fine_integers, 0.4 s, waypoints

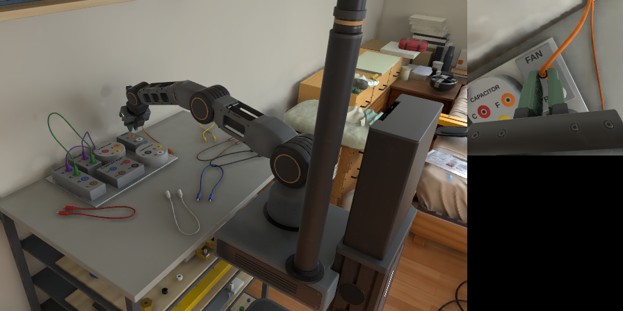R 794 -94 98, 51 -16 -84, -30 -95 0, 11. Base. Camera -283 806 772, 48 -72 -50, -82 -58 4
79439,-9367,9751,29014,-4449,8442,1061,0,0,0

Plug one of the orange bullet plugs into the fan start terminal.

79367,-9474,8380,29022,-4456,8411,17,50,0,-1
